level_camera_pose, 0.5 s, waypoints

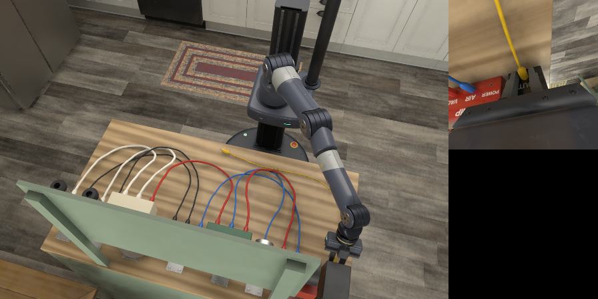R 369 1254 339, -12 91 -40, 97 1 -26, 24. Base. Camera 1288, -1 84 54, 100 1 0
R592814335488591460597501474024 B500500500

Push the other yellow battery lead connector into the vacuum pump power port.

R592807342488590458597501474024
